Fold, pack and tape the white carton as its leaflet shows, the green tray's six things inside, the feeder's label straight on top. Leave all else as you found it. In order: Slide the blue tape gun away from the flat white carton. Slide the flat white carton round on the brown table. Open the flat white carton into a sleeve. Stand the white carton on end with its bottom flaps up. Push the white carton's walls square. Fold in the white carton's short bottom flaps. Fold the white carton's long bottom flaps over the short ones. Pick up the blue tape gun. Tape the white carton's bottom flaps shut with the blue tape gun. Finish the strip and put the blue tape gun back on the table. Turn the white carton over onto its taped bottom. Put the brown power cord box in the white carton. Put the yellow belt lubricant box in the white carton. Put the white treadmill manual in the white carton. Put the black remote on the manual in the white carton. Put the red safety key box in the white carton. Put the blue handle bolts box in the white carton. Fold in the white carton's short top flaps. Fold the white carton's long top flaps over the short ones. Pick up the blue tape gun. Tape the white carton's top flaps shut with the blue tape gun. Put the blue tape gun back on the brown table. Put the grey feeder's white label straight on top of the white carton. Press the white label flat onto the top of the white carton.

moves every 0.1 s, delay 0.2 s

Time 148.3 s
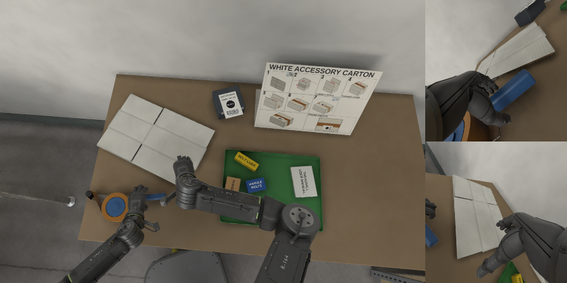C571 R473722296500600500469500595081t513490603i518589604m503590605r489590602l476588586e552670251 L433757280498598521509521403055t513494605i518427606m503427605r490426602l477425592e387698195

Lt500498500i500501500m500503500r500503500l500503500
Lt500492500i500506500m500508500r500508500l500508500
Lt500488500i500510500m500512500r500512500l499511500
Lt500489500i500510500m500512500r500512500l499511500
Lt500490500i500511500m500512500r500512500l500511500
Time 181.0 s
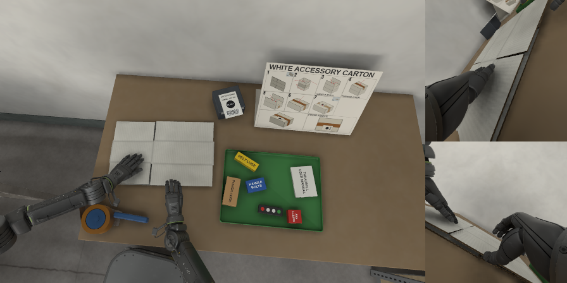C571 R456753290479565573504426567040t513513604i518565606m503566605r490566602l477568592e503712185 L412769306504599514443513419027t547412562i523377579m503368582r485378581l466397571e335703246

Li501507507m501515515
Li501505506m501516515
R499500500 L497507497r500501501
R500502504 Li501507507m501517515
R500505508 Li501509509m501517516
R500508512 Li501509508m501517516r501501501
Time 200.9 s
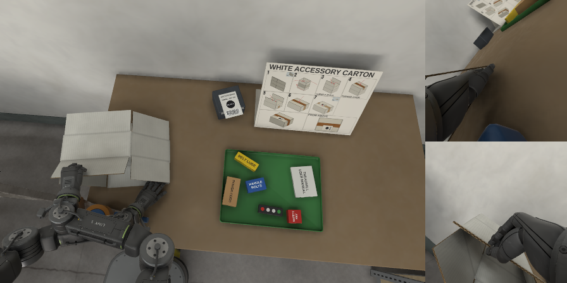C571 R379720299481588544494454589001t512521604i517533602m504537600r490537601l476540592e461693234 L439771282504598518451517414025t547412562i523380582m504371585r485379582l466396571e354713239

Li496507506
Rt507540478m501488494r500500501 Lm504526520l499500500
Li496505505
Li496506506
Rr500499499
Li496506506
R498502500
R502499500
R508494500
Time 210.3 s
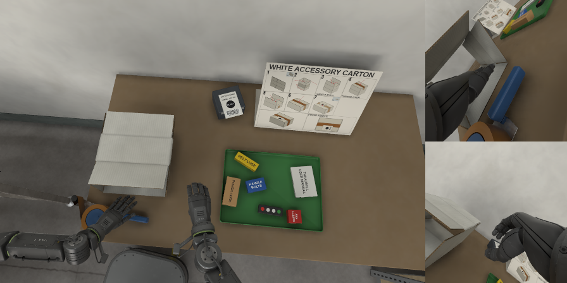C571 R483702277479580556495442582030t513518605i518560605m504561606r489561602l477562592e533664172 L414752261504599514442513420024t547412562i523380581m504372585r486379582l466397571e323707236

Lt495569538i496527519m499531517r503518514l505505506
Lt457579531m499530513r503522515l507510511
Lt452559516i498513507m500520507r503517509l508512511
Lt466534503m500511502r501513506
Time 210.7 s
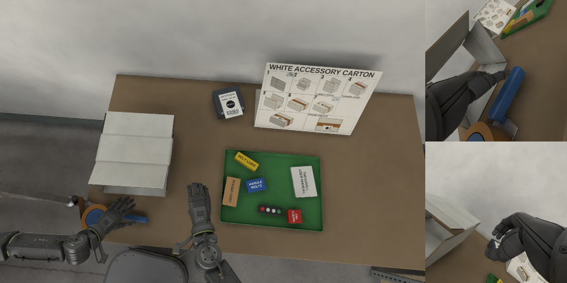C571 R483702277479580556495442581030t513518605i518560605m504561606r489561602l477562592e533664172 L414752261504599514442513420045t563451587i519398598m503388598r487388591l469399574e323707236

Lt487515497r501509504l503505504
Lt493501500i500502501m500504500r500507502l501503502
L498494499499499500500t495492500i500505501m500507500r500510501l501504502
L495487500497499500500t496485501i500511501m500512501r500513500l501508504
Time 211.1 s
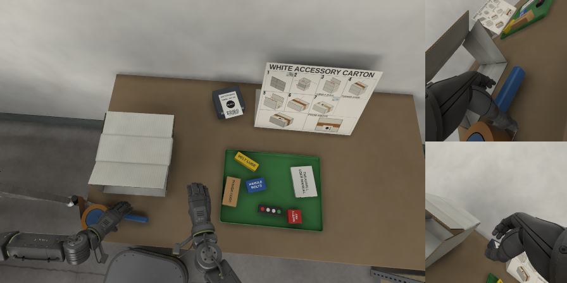C571 R483702277479580556495442581030t513518605i518560605m504561606r489561602l477562592e533664172 L414752261504599514442513420081t518508604i517412604m503410605r489407601l476412586e323707236

L489473500492497501500t498487500i500512500m500513500r500513500
L484460501488496502500t499489500i500511500m500512500r500513500l500505503
L477448502482493502500t500489500i500510500m500512500r500513500l500507503e486463526
L469441503477491503500t500487500i500512500m500512500r500512500l500509502e481440537
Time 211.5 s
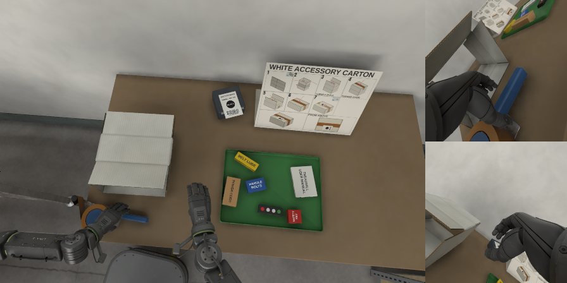C571 R483702277479580556495442581030t513518605i518560605m504561606r489561602l477562592e533664172 L413749261503599511443511419063t513497605i517422606m503421606r489421602l477419589e322706237

L460444506471486502500t500488500i500511500m500512500r500512500l500512501e472425536
R499500499 L452453510467480501500t500490500i500511500m500512500r500512500l500512500e465422524
L444467518464473499500t500490500i500513500m500512500r500512500l500510500e458425507
L438480526462465496500t500495498i500504499m500502499r500505500l500510500e456439490
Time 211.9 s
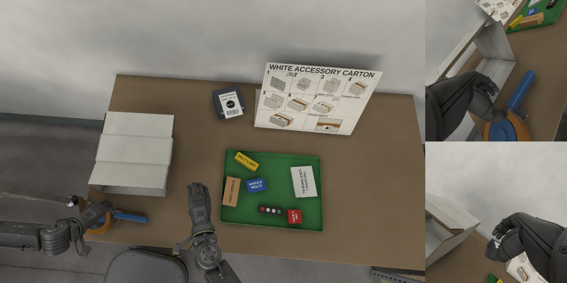C571 R483702277479580556495442581030t513518605i518560605m504561606r489561602l477562592e533664172 L405733261501599489450491414036t513483605i517435606m503435605r489436602l477429592e316691246

L434489537464459492500t500501500i500502500m500501500r500502500e457457477
L433495546469455489500t500497500i500503500m500504500r500502500l500503500e462473471
L433498553476454487500t501488497i500509498m500505499l500504500e468481471
L433499557482454487500t500501500i500502500m500501500r500501500l500501500e475490473
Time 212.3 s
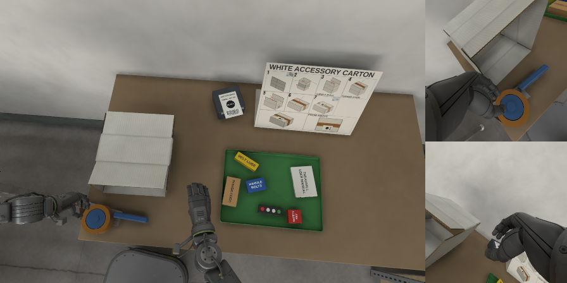C571 R483702277479580556495442581030t513518605i518560605m504561606r489561602l477562592e533664172 L387725267513588454479457412020t513476604i517444605m503443605r489445602l477442592e303671246

L433500559488456487500t501500500i500501500m500501500r500501500l500503500
L432500558493458488500t501489496i500506498m500504499l500502500
L431500556497461489500t500500501i501500500m500502500
L430500554501463490500t500491497i500505498m500503499
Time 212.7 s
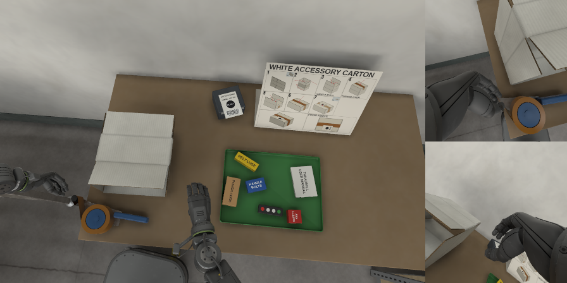C571 R483702277479580556495442581030t513518605i518560605m504561606r489561602l477562592e533664172 L368724285549571450513437423014t513473604i517448605m503446605r489447602l477444592e293666237

L428500550503465491500t499507503i500496502m500499501
L427501546505467491500i500497501
L429501540506470493500
L435501533507473494500
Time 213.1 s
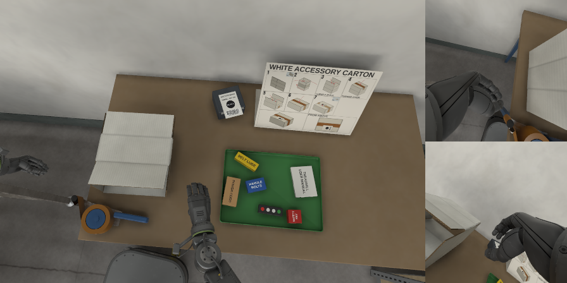C571 R483702277479580556495442582030t513518605i518560605m504561606r489561602l477562592e533664172 L347724303574562474534432435003t513467602i518452604m503449604r489448602l477446592e290665232

L446501525506479496500t500501500
L460500517505484497500
L475500510
L487500505
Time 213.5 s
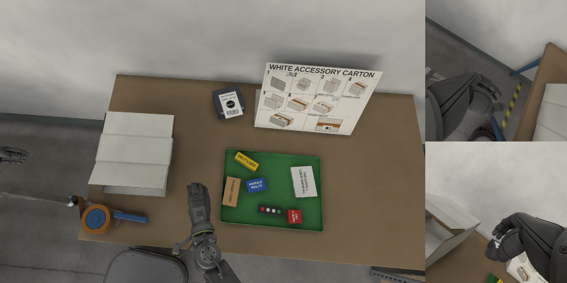C571 R483702277479580556495442582030t513518605i518560605m504561606r489561602l477562592e533664172 L326724316582557501547433443012t512473605i518448605m503449605r489448602l477446592e288665229

hold
hold
hold
hold
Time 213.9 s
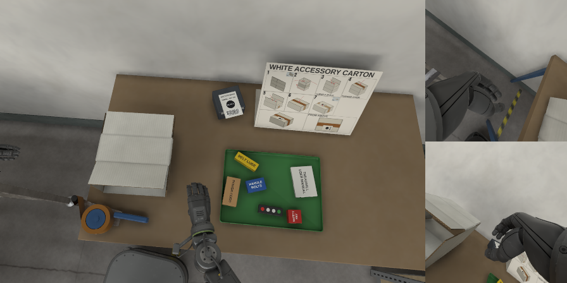C571 R483702277479580556495442582030t513518605i518560605m504561606r489561602l477562592e533664172 L320724319583555509551433445012t512473605i518448605m503449605r489448602l477446592e288665228

hold
L501499499
L502499498
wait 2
L501499499
hold
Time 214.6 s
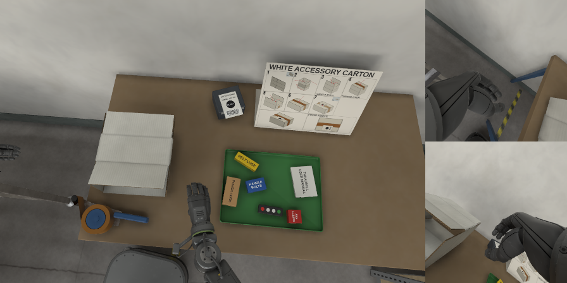C571 R483702277479580556495442582030t513518605i518560605m504561606r489561602l477562592e533664172 L320724319583555509551433445012t512473605i518448605m503449605r489448602l477446592e288665228

hold
R500498499 L500498499
R500493499e500494501 L500493499e500491501
R500485499e500486501 L500484499e500483501
R501475498e500477500 L500474499e500476500
R501467498e500471500 L500467499e499471499
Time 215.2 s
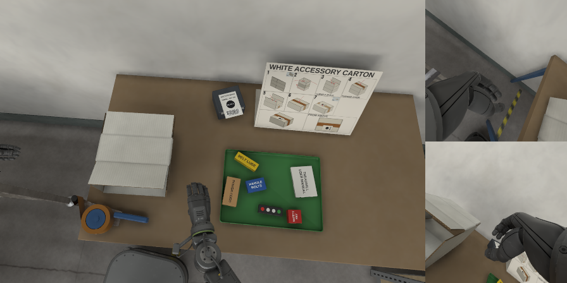C571 R483702277479580556495442582030t513518605i518560605m504561606r489561602l477562592e533664172 L320724319583555509551433445012t512473605i518448605m503448605r489448602l477446592e288665228

R500468498e500472500 L500468498e500472500
R500470499e500472501 L500469499e500472500
R500473499e500474501 L500472499e501474500
R500475499e500474501 L500474499e501474501
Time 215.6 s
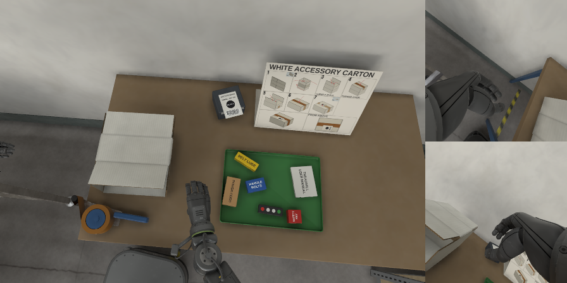C571 R483693277479580556495442581030t513518605i518560605m504561606r489561602l477562592e533656172 L320715319583556510551434445012t512473605i518448605m503449605r489448602l477446592e287656228

R500481499e499478502 L501481499e501477502
Le502485503
hold
L500498499500499500500
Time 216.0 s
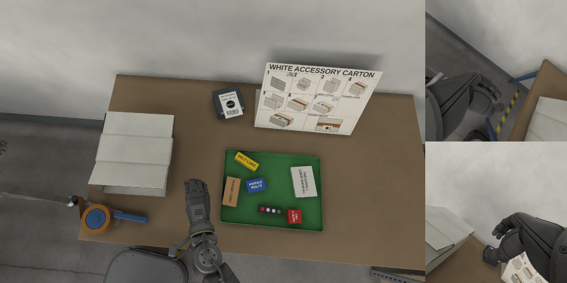C571 R483685277479580556495442582030t513518605i518560605m504561606r489561602l477562592e533648172 L320707319583556509551433445012t512473605i518448605m503449605r489448602l477446592e288648228

hold
hold
hold
hold
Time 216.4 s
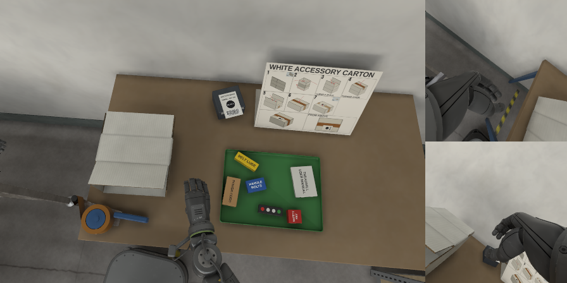C571 R483684277479581556495442582030t513518605i518560605m504561606r489561602l477562592e533646172 L320706319583555510551433446012t512473605i518448605m503449605r489448602l477446592e288646229

B501495502
B504484506
B507472510
B510462514
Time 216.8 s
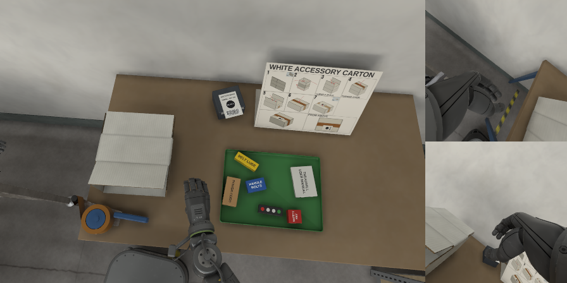C571 R483684278479581556494442581030t513518605i518560605m504561606r489561602l477562592e534646172 L320706319583555510551433446012t512473605i518448605m503448605r489448602l477446592e288646228

B513453517
B515445520
B516440522
B516438524
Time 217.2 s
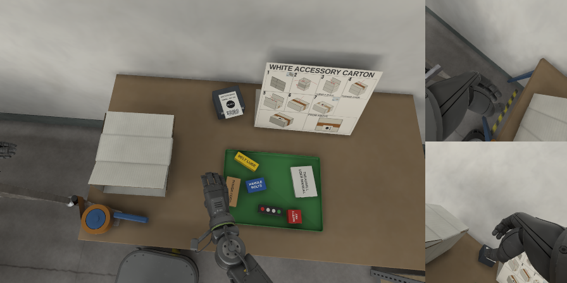C571 R497684282477580555491442581030t513518605i518560605m504561606r489561602l477562592e549646178 L333706316582555514554433448012t512473605i518448605m503449605r489448602l477446592e302646225

B516438524
B516440522
B515445520
B513452518
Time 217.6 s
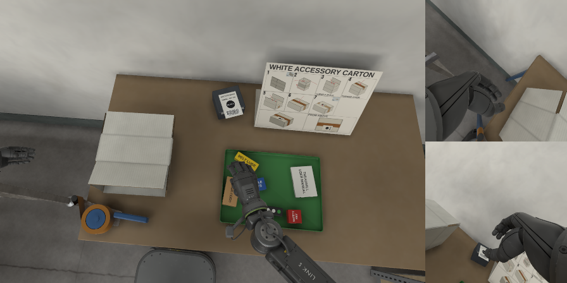C571 R516684290473580553485442580030t513518605i518560605m504561606r489561602l477562592e575646190 L350706312581555520557433452012t512473605i518448605m503448605r489448602l477446592e325646219

L498500499 B510460515
R497498498 B507470511
B505482506
B504492503
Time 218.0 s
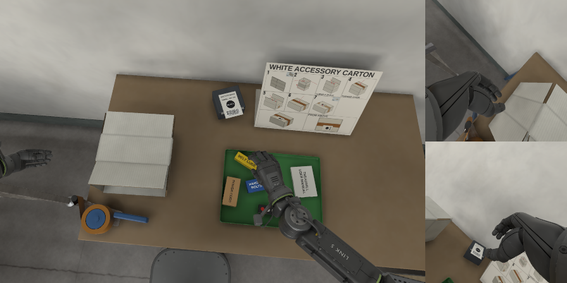C571 R530685297470580551481442580030t513518605i518560605m504561606r489561602l477562592e595646200 L363706310580556524560434455012t512473605i518448605m503448605r489448602l477446592e344646216

B509492503
B519482506
B530472509
B535467511
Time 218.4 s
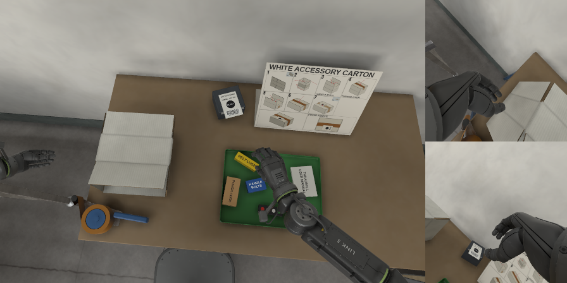C571 R532683299470580551480442579030t513518605i518560605m504561606r489561602l477562592e601646205 L365706311580555525560433456012t512473605i518448605m503449605r489448602l477446592e349646216

B534468511
B528473509
B517484505
hold
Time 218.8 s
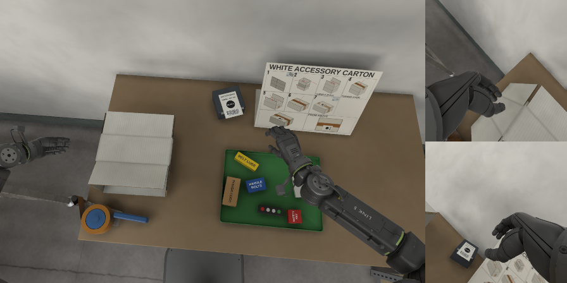C571 R545685317467581550478443579030t513518605i518560605m504561606r489561602l477562592e613646222 L377706323578556527562434458012t512473605i518448605m503448605r489448602l477446592e362646226

hold
hold
hold
hold
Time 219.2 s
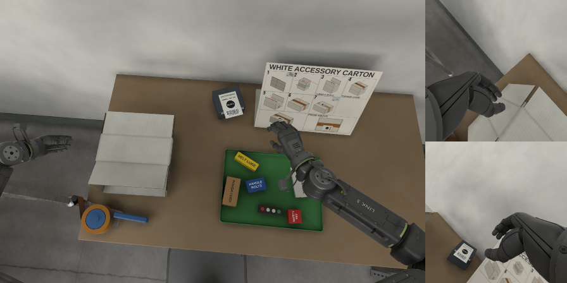C571 R544683318468580550477442578030t513518605i518560605m504561606r489561602l477562592e617645227 L376706323579555528562433458012t512473605i518448605m503448605r489448602l477446592e365645228

hold
hold
hold
hold
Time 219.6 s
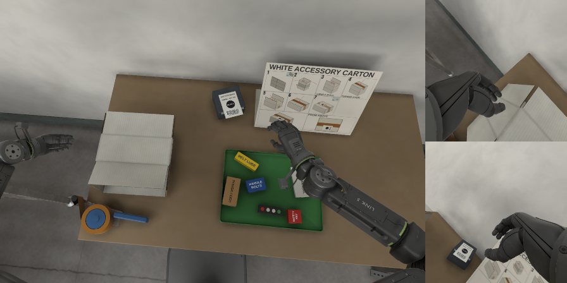C571 R545684319468581550477442579030t513518605i518560605m504561606r489561602l477562592e617646227 L378706325578556528562433458012t512473605i518448605m503448605r489448602l477446592e365646229

hold
hold
L501507500
L500515499
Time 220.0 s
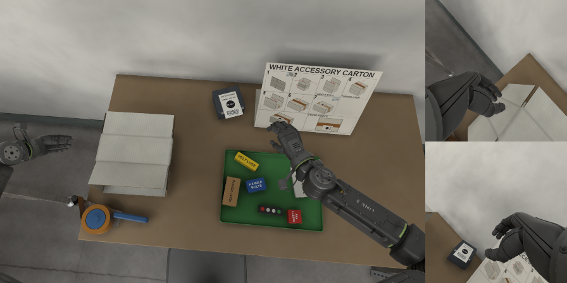C571 R545684319468580550477442578030t513518605i518560605m504561606r489561602l477562592e617646227 L377706324578555528562433458012t512473605i518448605m503448605r489448602l477446592e365646229

L500530498
L500544498
L499560498
L499570498
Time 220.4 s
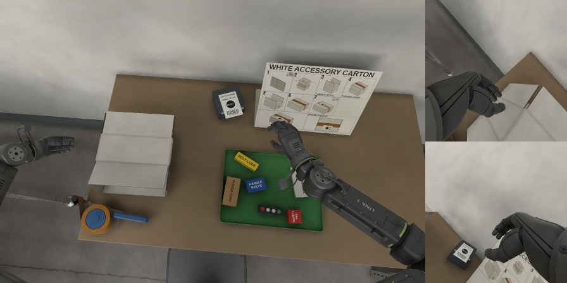C571 R545684319468580550477442578030t513518605i518560605m504561606r489561602l477562592e617646227 L377712324579555528562433458012t512473605i518448605m503448605r489448602l477446592e366647230

L499572498
L500566497
L500552497
L500538497
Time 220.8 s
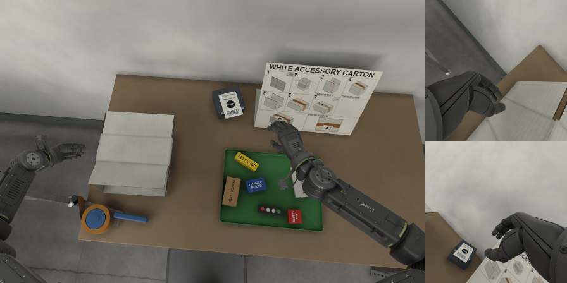C571 R545684319468581550477442578030t513518605i518560605m504561606r489561602l477562592e617646227 L377733324579555527561433458012t512473605i518448605m503448605r489448602l477446592e370658235

L500523498
hold
L500504499500500501500
hold
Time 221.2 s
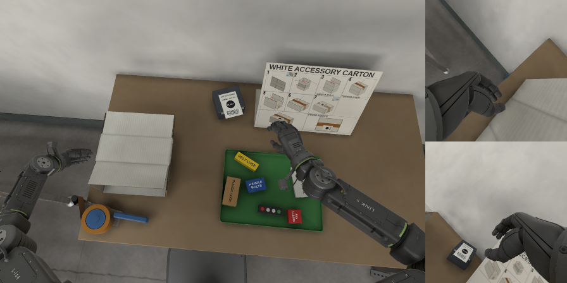C571 R545684319468580550477442578030t513518605i518560605m504561606r489561602l477562592e617646227 L377745323579555528561433458012t512473605i518448605m503448605r489448602l477446592e376667239

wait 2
R500500499
R500503501502499496500
R500508504504497491500
R500515508508495483500
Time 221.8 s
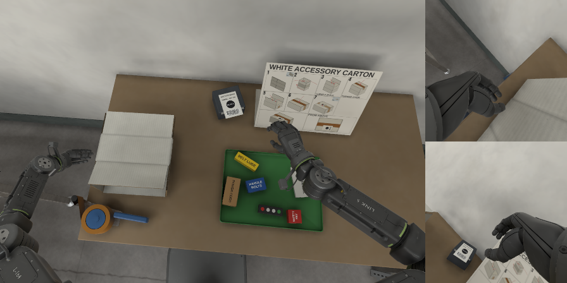C571 R545684319468580550477442578030t513518605i518560605m504561606r489561602l477562592e617646227 L377746323578556527562434458012t512473605i518448605m503448605r489448602l477446592e377667239

R500522512512492475500
R499529516515489466500
R498536519519486457500
R495541522523483449500
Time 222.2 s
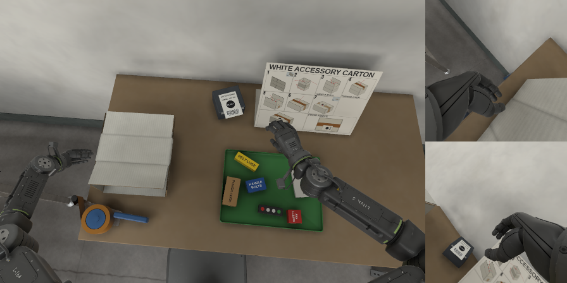C571 R545688321477581554465441573030t513518605i518560605m504561606r489561602l477562592e616648230 L377746323578556527562434458012t512473605i518448605m503448605r489448602l477446592e377667239

R492545523526480441500e479528529
R487547523530477434500
R481547522533474429500
R473546520536471424500e467533532
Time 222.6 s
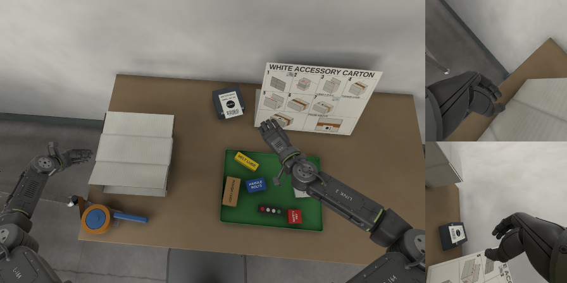C571 R545700329506571571427455551030t513518605i518560605m504561606r489561602l477562592e611654237 L377746324578556527562434458012t512473605i518448605m503448605r489448602l477446592e377667239

R463544517540468421500e462534532
R454541512543466418500e458534530
R445537506546464417500e455532529
R436534499549463418500e453530526 L501499499
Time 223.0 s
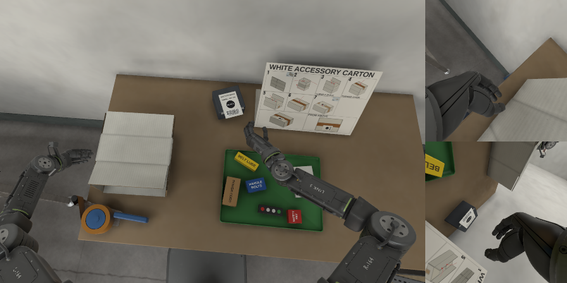C571 R538714337521525595403515518030t513518605i518560605m504561606r489561602l477562592e602664247 L377746324578556527562434458012t512473605i518448605m503448605r489448602l477446592e376667239

R430531492551463420500e452528523
R426529485553463424500e452526519
R426528478554464428500e453524516
R427527473553465434500e454521513
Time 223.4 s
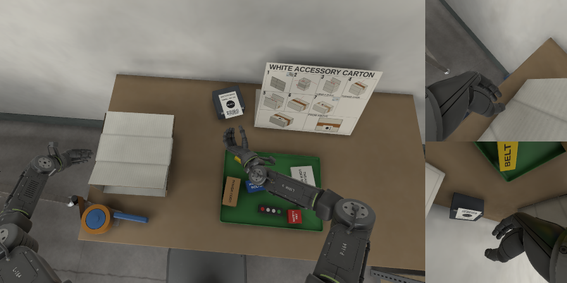C571 R518723339478471593445582513030t513518605i518560605m504561606r489561602l477562592e588674256 L376746324578556527562434458012t512473605i518448605m503448605r489448602l477446592e377667239

R432526470551467440500e457518510
R438524468549470447500e460515508
R447522469545473455500e465512506
R456519472539476463500e469510504
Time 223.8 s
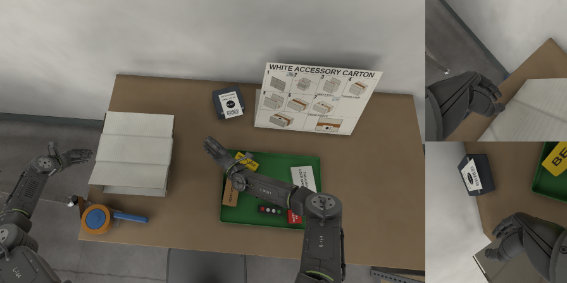C571 R493732330422466553499584554030t513518605i518560605m504561606r489561602l477562592e573681260 L376746324578556527562434458012t512473605i518448605m503448605r489448602l477446592e376667239

R465516476532480471500
R474512481525485478500
R484508487517490486500
R491504492510495492500
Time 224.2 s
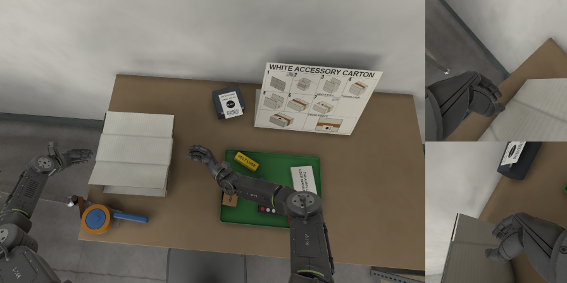C571 R477739321402490517510549587030t513518605i518560605m504561606r489561602l477562592e563685261 L376746324578556527562434458012t512473605i518448605m503448605r489448602l477446592e377667239

hold
R499500498
hold
hold
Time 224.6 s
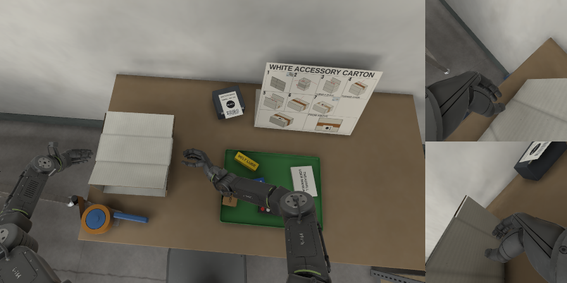C571 R472742317400501508508534594030t513518605i518560605m504561606r489561602l477562592e560686262 L376746324578556527562434458012t512473605i518448605m503448605r489448602l477446592e377667239

hold
hold
R502498499
R503498499
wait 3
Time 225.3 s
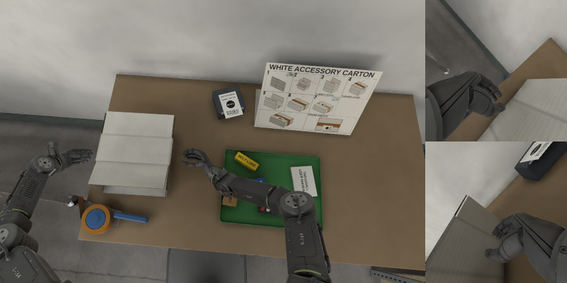C571 R473742317400501508508534594030t513518605i518560605m504561606r489561602l477562592e560685262 L376746324578556527562434458012t512473605i518448605m503448605r489448602l477446592e377667239

Rt500498500i500502501m500501500r500501500l500502500
Rt500493500i500507501m500507500r500507500l500508500
Rt500487500i500512501m500513500r500513500l500513499
Rt500483500i500516500m500517500r500516500l501513498
Rt500485499i500514499m500514499r500514500l501510498
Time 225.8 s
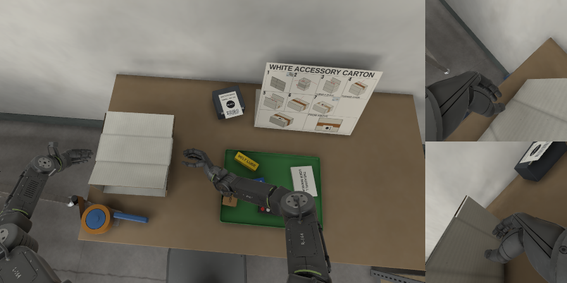C571 R473742317400501508508534594037t513515605i518564606m504564606r489565602l476567592e561685262 L376746324578556527562434458012t512473605i518448605m503448605r489448602l477446592e377667239

Ri500509499
Rl500503499
Rm500501500l499502499
hold
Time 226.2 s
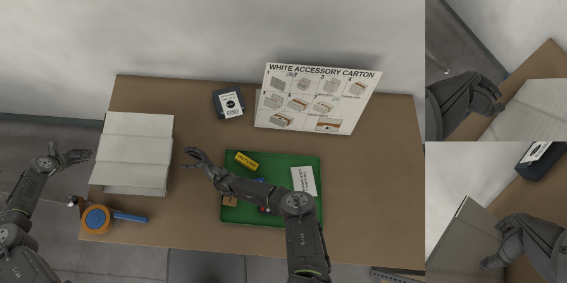C571 R473742317400501508508534594069t513499604i518580605m504580605r489580602l477579590e561685262 L376746324578556527562434458012t512473605i518448605m503448605r489448602l477446592e377667239

hold
R497499499l500501500 L505498499
R493499500 L509498499
R489499500 L513499498
R486499500 L516499498
